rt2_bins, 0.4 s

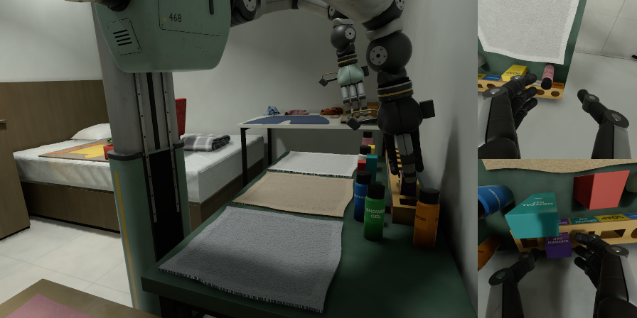R 592 116 928, 20 9 -98, -27 96 4, 56, tips 0 -37 145, 23 36 147, 0 36 147, -23 36 147. L 377 459 1005, 20 7 -98, -31 95 0, 66, tips 0 43 145, 23 -41 146, 0 -41 146, -23 -41 146. Base. Camera 696 -539 1121, -61 75 -25, 78 62 -5

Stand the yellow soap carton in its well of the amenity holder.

0 127 127 179 128 128 128 138 128 127 128 128 130 128 128 128 128 128 130 128 128 128 128 128 128 128 121 128 128 128 128 128 128 128 128 128 128 128 128 128 128 128
